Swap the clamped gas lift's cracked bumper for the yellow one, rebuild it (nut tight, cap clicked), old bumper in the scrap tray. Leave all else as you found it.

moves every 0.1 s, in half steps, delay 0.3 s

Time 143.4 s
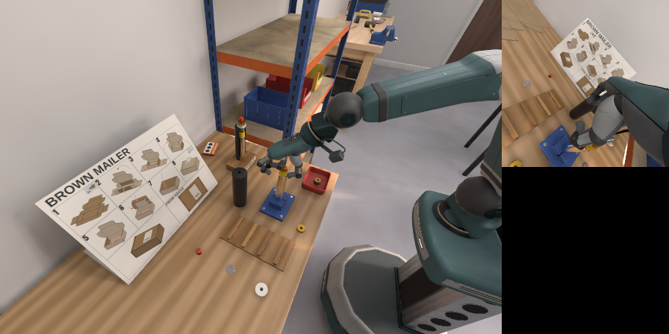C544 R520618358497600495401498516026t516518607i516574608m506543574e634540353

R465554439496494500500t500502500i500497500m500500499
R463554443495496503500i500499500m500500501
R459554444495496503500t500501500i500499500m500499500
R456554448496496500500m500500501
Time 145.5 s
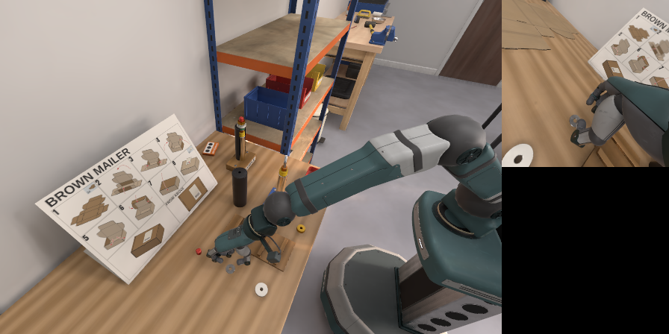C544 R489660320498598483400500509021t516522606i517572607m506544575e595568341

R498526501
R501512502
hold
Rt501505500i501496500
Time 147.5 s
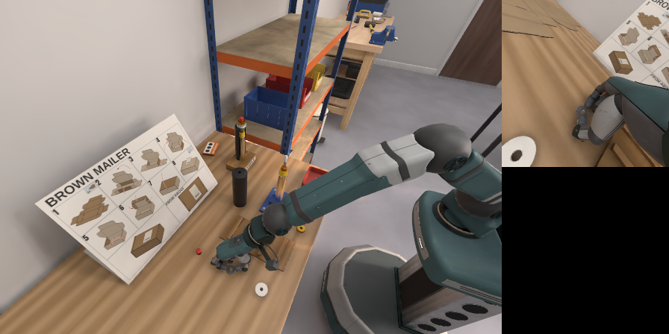C544 R489669320498598483400500509011t517528607i518564608m506544569e593571341

R500482500
R501460502t500503498m500501498
R504444507t500502498i500496498
R513432522500504500500m500500501
R526428539500506500500i501496499
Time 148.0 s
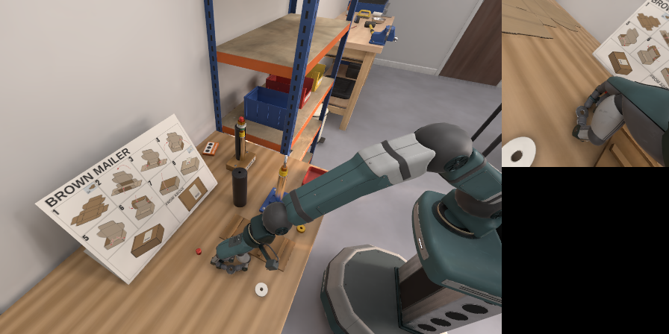C544 R489666320498598483400500509011t517528607i518564608m506544566e594570341

R537422551500508500500m500499502
R539420556500508500500
R540418558499510498500
R541418560499510498500
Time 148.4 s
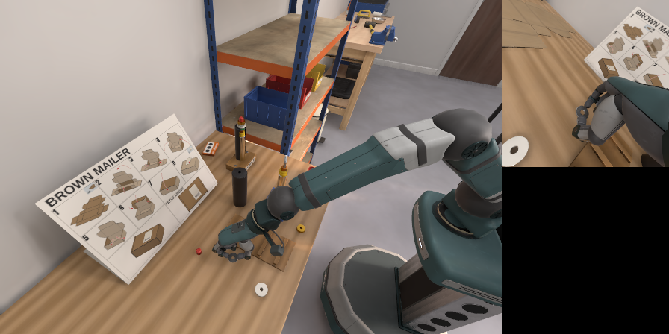C544 R492652326497598483401499512011t518528607i518564609m506544567e603560344

R541418560502510499500
R538418559502510499500i501495497m500500499
R539418561501510497500t500503498m500501499
R541420560499510498500m500501498
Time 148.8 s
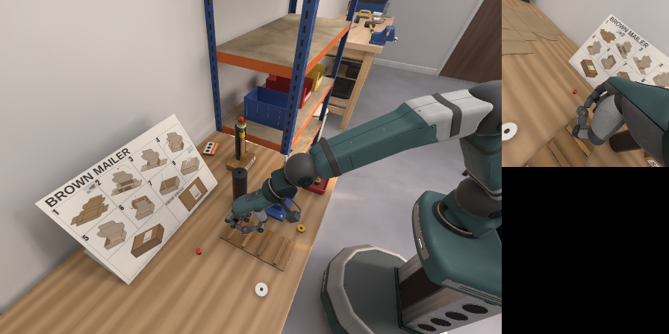C544 R501635338496598483402499519010t518529607i518564609m506544567e615549349

R543422564500512500500
R545426567500512500500
R548438574502514499500m500500499
R553452579501516497500
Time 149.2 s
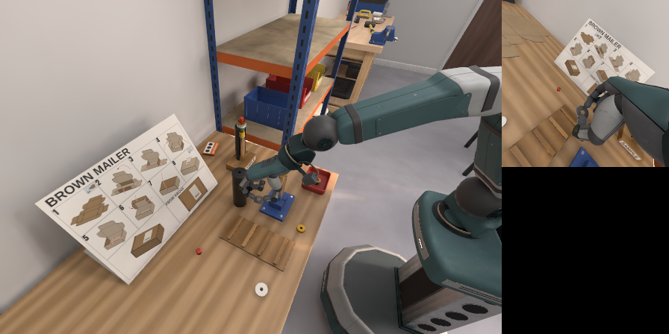C544 R510616352495598483404499528011t518529607i518564608m506545566e628543352

R554468582499518498500
R554480581500518500500
R541490564500514500500
R527498545502508499500
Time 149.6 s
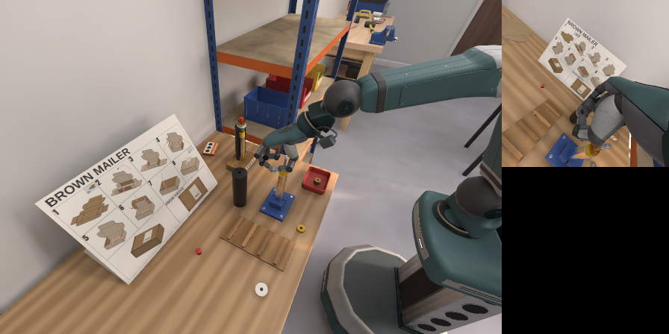C544 R520606365493598484407500537011t518529607i518564608m506545565e639539354

R512502525502504499500t499502499i500495498
Rt499501499i500496498m500500501
Rm500500502
R501500502
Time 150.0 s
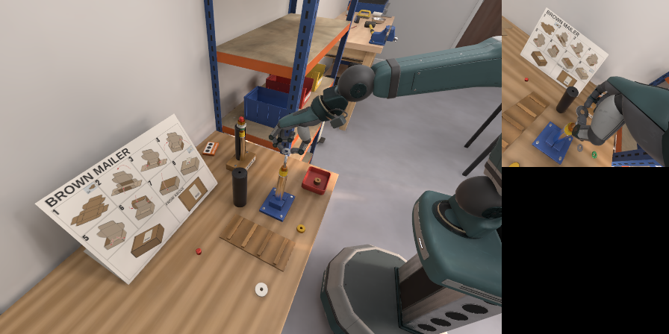C544 R527604376492598484411500545011t518529607i518564608m506545565e644538355

Rm500499502
hold
R500506500
R501520502499502498500
R501528502
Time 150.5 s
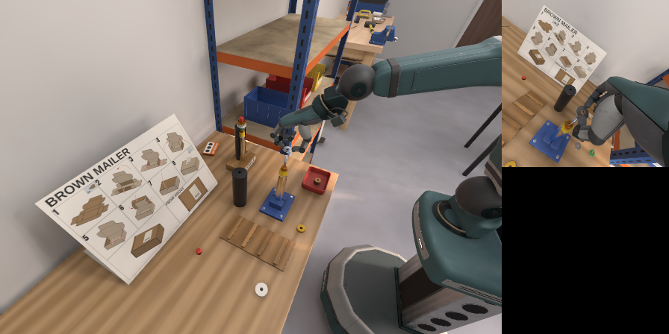C544 R528604377492598485411500545011t517528607i518564608m506544567e644538355

R499530503497502499500
R501528502
R501528502
R500534500500500500500
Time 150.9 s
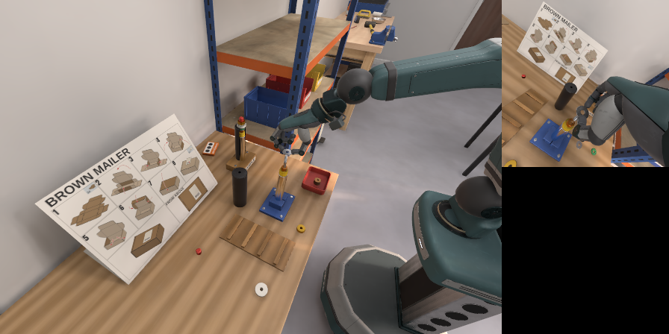C544 R528608377493598484411501546010t517528607i518564608m506543568e643538355

R500544500
R500544500
R500530500
R500516500t500501499i500498499
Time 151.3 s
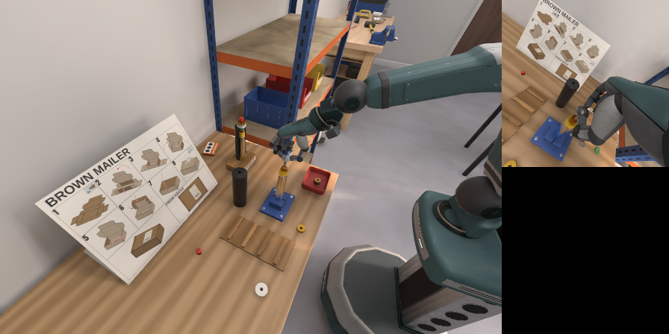C544 R528615377492598484411501546010t517528607i518564608m506543568e641538356

Rt501500500i500499500
Rt500498500i500502500
Rt499495500i499505500
Rt499493500i499509500m500500502
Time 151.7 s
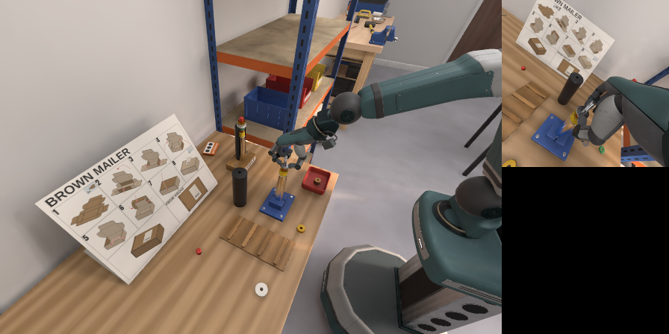C544 R528621377492598484411501546011t517528607i518564608m506543568e639539356

Rm500500504
Rm500500505
Rm500500504
Ri500500499
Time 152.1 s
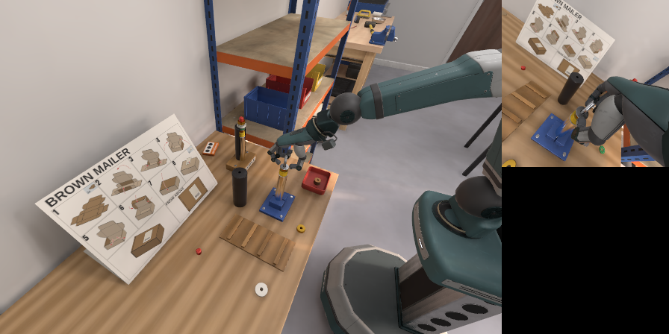C544 R528621378492598484411501546020t517522607i517571608m506543569e639539356

hold
Rm500500501
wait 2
R500486500
R500468500
R501444502
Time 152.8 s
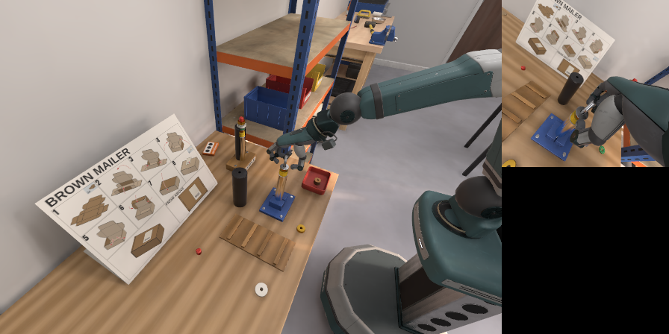C544 R528621378492598484411501546022t517521607i517573607m506543574e639539356

R503430505
R505440515500504500500
R508464530500506500500
R514496551500510500500
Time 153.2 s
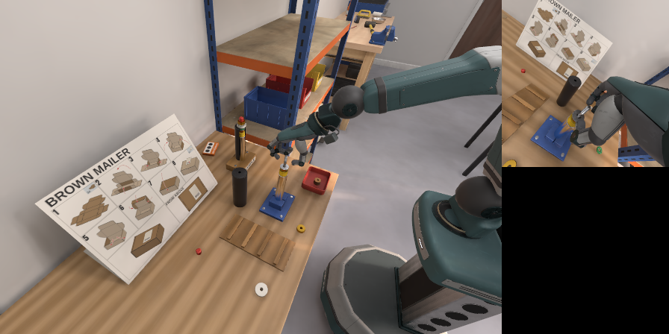C544 R528613378492598484411501546022t517521607i517573607m506543574e642538355

R520524571500514500500
R522552576500516500500
R520570572500516500500
R519582564500514500500
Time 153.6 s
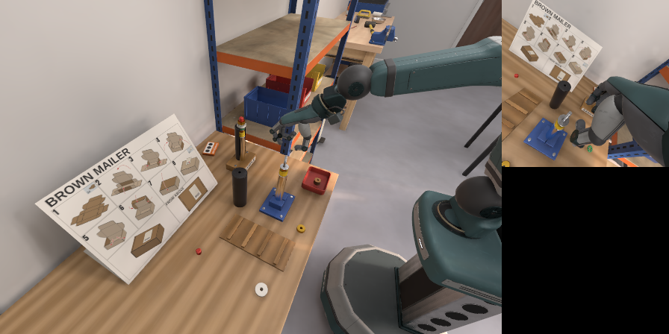C544 R530607386491598484414501552022t517521607i517573607m506543574e643538356

R519588560502512499500
R518590558503510501500
R517590556503510501500
R516590555500510500500
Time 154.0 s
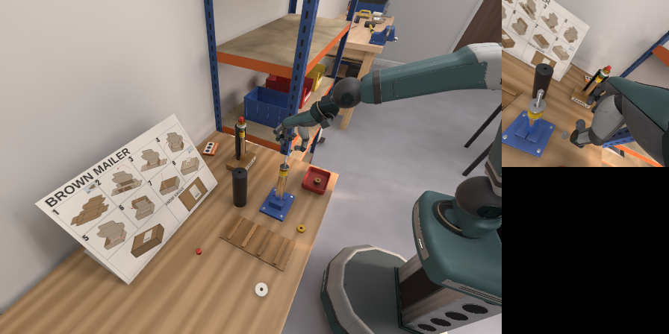C544 R534622399490598485420501560022t517521607i517573607m506543574e639539361

R516590555500510500500
R517588552500510500500
R516580550501510502500
R512560538501508502500
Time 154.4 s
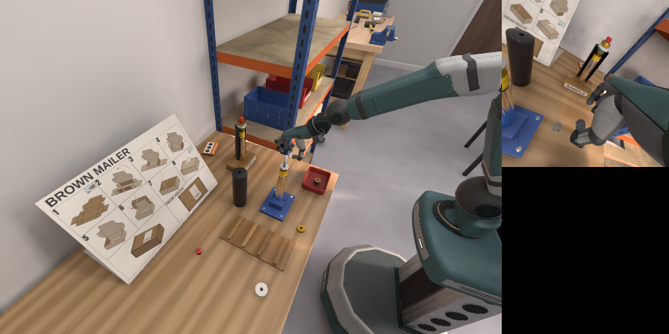C544 R537641411489598486425501566022t517521607i517573607m506543574e631543367

R508538525
R506518513
hold
R501500502500500500500
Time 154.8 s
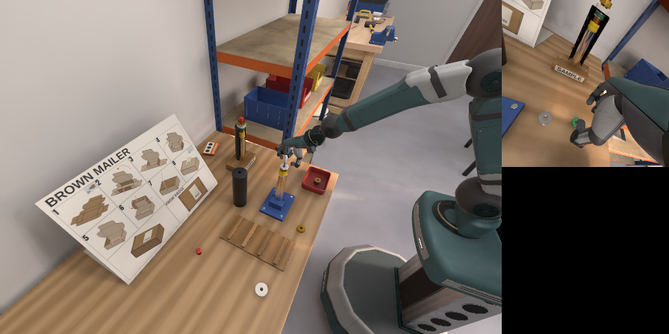C544 R539656419488598487429500571022t517521607i517573607m506543574e625547373

hold
R500502500
R501514502
R501530502
